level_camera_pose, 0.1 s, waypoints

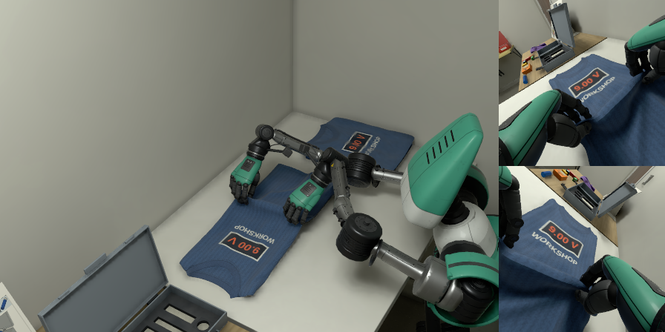R -48 1193 1533, -4 100 -1, -59 -3 -80, 2, tips 15 42 122, 18 60 125, 4 59 125, -12 56 122, -27 56 109. L 89 1191 1446, -22 96 16, 70 4 71, 1, tips 20 -42 123, 28 -57 126, 4 -58 126, -12 -57 120, -28 -53 109. Base. Camera 1255, -2 57 82, 100 4 0
R488798633496600499441497420002t500500500i500500500m500500500r500500500l500500500 L522798612478596516570504571001t500500500i500500500m500500500r500500500l500500500 B500500500

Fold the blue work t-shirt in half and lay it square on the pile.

R488793633501600500441500419000t505531483i502478491m500491496r500498499l500501500 L522793611481597516569501573000t500467482i491521491m501511495r500501500
